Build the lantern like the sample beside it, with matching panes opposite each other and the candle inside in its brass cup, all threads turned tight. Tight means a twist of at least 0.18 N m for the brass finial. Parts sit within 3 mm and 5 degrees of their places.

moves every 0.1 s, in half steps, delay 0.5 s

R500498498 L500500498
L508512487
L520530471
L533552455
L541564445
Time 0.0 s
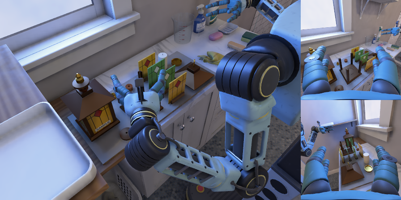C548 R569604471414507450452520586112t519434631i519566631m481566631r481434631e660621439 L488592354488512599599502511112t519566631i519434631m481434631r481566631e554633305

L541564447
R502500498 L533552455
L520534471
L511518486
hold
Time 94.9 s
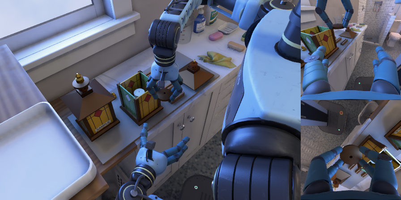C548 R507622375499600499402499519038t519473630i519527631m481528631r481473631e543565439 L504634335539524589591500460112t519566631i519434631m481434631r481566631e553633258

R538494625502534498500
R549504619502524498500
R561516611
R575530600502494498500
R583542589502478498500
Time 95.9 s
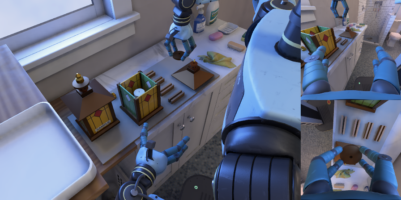C548 R525623428499600499418500558038t519473630i519527631m481528631r481473631e597569448 L504634335539524589591500460112t519566631i519434631m481434631r481566631e553633258

R517516507
hold
hold
hold
hold
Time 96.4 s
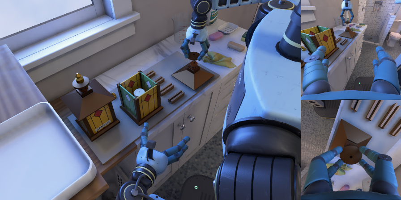C548 R543635440500600499406500534038t519473630i519527631m481528631r481473631e618570439 L505633335539524589591500460112t519566631i519434631m481434631r481566631e553634258

hold
R499498496
hold
R499498496
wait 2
R499504496t499508498i501486496m501485496r501513496
R499510496502498500500
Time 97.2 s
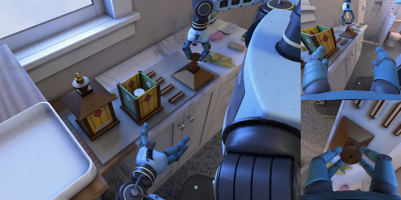C548 R544636441500600500405500532038t519473630i519527631m481528631r481473631e619570438 L504634335539524589591500460112t519566631i519434631m481434631r481566631e553633258

R499514496
R499516496
R500520498
R500526498
R500524498
R500520498
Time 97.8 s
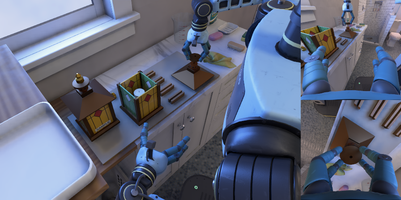C548 R543637441500600500405500532038t519473630i519527631m481528631r481473630e619570438 L504634335539524589591500460112t519566631i519434631m481434631r481566631e553633258

hold
hold
hold
hold
Rt500504500i500493499m500493499r500507499
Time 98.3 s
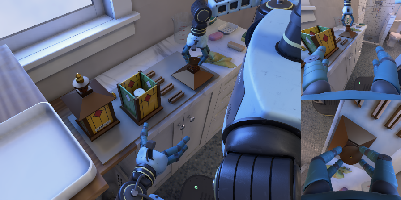C548 R543643441500600500405500532038t518473630i519527631m481528631r481473630e617570439 L504634335539524589591500460112t519566631i519434631m481434631r481566631e553633258

Rt500501500i500501500m500501500r500501500
R500496498t500498500i500502500m500502500r500498500
R498490498t500496500i500504500m500504500r500496500
R491462496500498500500t500494500i500506500m500505500r500494500
R476438498500496500500t500494500r500494500
R439448499500488500500r500496500
R402478500500482500500t500499500
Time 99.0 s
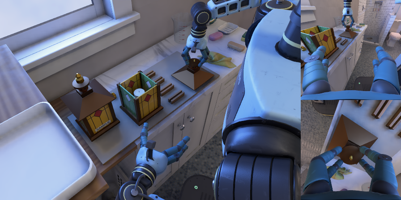C548 R543644441500600500405500532041t519472631i519529631m481530631r481472631e617570439 L504634335539524589591500460112t519566631i519434631m481434631r481566631e553633258

R376508501500476500500
R367522502500476500500e363504546
R366526497502474500500e362500533
R369526494502474502500e362500519
R370526486502474502500e365504505
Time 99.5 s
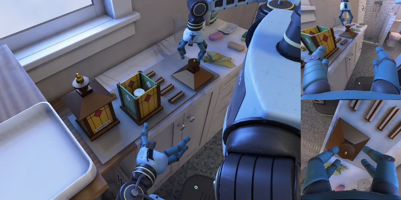C548 R537635441500600500404500527054t519465631i519534631m481535631r481465631e614570441 L505633335539524589591500460112t519566631i519434631m481434631r481566631e553633258

R371526480502474502500e367508493
R371526470502474502500e369512482
R373528462502474502500e369516469
R377528452502474502500e374516458 Le499504504
R380528443502472502500e377516448
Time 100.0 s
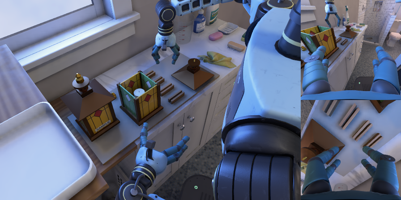C548 R508640441501600500400501509054t519465631i519535631m481535631r481465631e585570450 L504634335539524589591500460112t519566631i519434631m481434631r481566631e553633258

R384528435502474502500 Le497506504
R387526432502474502500
R387526428500474502500
R391526431499474504500
R409522440501478504500
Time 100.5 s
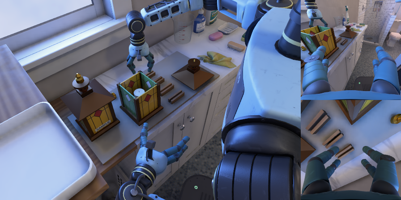C548 R480647434501600500401501489054t519465631i519535631m481535631r481465631e555573445 L504634335539524589591500460112t519566631i519434631m481434631r481566631e553633258

R431516455501484504500
R460510472502490502500
hold
hold
hold
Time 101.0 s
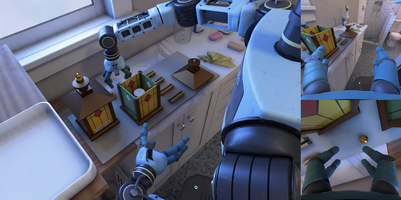C548 R454653419501600499405501470054t519465631i519535631m481535631r481465631e530578428 L504634335539524589591500460112t519566631i519434631m481434631r481566631e553633259

hold
hold
hold
hold
R504498501
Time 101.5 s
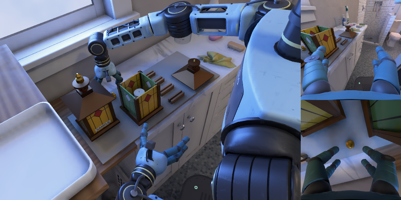C548 R447655414501600500407500464054t519465631i519535631m481535631r481465631e522581416 L504634335539524589591500460112t519566631i519434631m481434631r481566631e553633259

hold
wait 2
R504520501t500505500i500495500m500495500r500505500
R504542503500502500500
R504552503t500505500i500495500m500495500
R504548501i500496500m500496500r500504500
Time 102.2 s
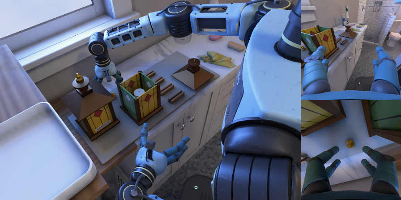C548 R447655415500600500407500464054t519465631i519535631m481535631r481465631e522581416 L504634335539524589591500460112t519566631i519434631m481434631r481566631e553633259

R502530500t500506499i500491499m500491499r500509499
Rt500502500i500497500m500497500r500502500
Rt500499500i500501500m500501500
Rr500497501
hold
Rt500506500i500494500m500495500r500505500
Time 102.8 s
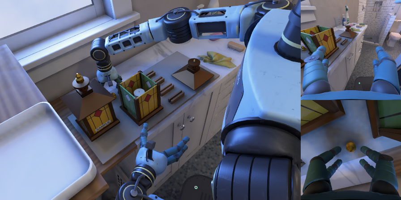C548 R448662415501600500406500465043t519471631i519530631m481530631r481470631e521585413 L504634335539524589591500460112t519566631i519434631m481434631r481566631e553633259

R504500499t500511500i500489500m500489500r500512500
Rt500511500i500489500m500489500r500512500
Rt500508500
Rt500503499i500495498m500495498r500505498
Rt500506498i500489496m500491497r500509497
R502500498t500509496i500483493m500487495r500513494
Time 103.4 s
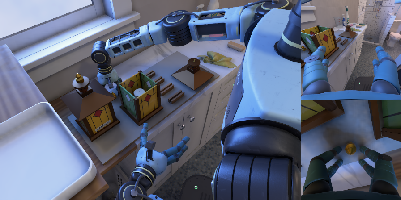C548 R447664415500600500406500465039t519472631i519527631m481528631r481472631e521586412 L504634335539524589591500460112t519566631i519434631m481434631r481566631e553633259

Ri500485494
Rt500511496i500483494m500492497r500508497
hold
R504494501t500510497
R504472501
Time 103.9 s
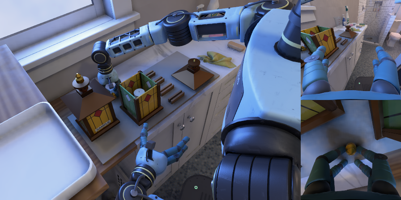C548 R448665415500600500406500465020t519482631i519518630m481513629r481488629e521587412 L504634335539524589591500460112t519566631i519434631m481434631r481566631e553633259

R506448503500496500500
R523436519500482500500
R544440537500464500500e542460577
R563454557500448500500e559464586
R573466567500438500500e564470581
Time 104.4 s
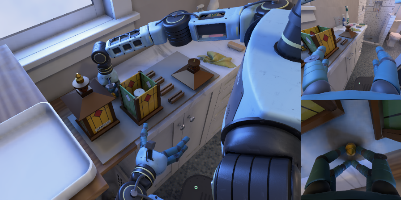C548 R448665415500600500406500465019t519483630i519518630m481507627r481494627e521587412 L504634335539524589591500460112t519566631i519434631m481434631r481566631e553633259

R576472571500434500500
R578476572500432498500
R576476571498432498500
R577476569500432498500
R577474569500432498500
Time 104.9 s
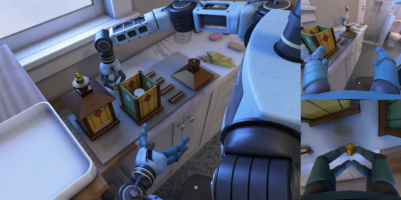C548 R455653422500600501417500445019t519483630i519518631m481507627r481494627e531578429 L504634335539524589591500460112t519566631i519434631m481434631r481566631e553633259

R579474566500432498500
R581474558500432498500
R581476546500434498500e578484529
R582476532500434498500e575480524
R586476520500434498500
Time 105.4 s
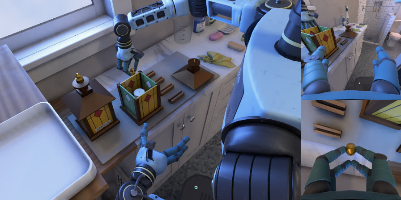C548 R471648438499600501455500411019t519483630i519517631m481507627r481494627e548575442 L504634335539524589591500460112t519566631i519434631m481434631r481566631e553633259

R588476508500432498500
R592474497500432498500
R594474485500432498500
R596476475500434498500
R595476469500434498500
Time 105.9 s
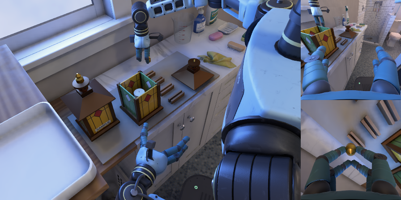C548 R489642449499600501505501400019t519483630i519517631m481507627r481494627e566571449 L504634335539524589591500460112t519566631i519434631m481434631r481566631e553633259

R598476466498434498500
R598476464498432498500
R598476464500432498500
R596476463500432498500
R594476463500436498500
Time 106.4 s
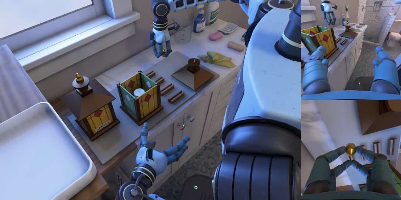C548 R507638449499600501549501413019t519483630i519517631m481507627r481494627e583570450 L504634335539524589591500459112t519566631i519434631m481434631r481566631e553633259

R586484467498442498500e583504457
R570496473498452498500e566506462
R546520480500468498500e542508473
R525538488500484498500
R509532496500494498500
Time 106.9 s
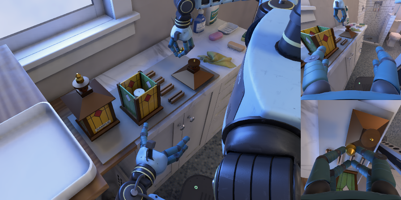C548 R531632441499600501588502453019t519483630i519517631m481507627r481494627e609570443 L504634335539524589591500459112t519566631i519434631m481434631r481566631e553633259

hold
R500504498
hold
hold
hold
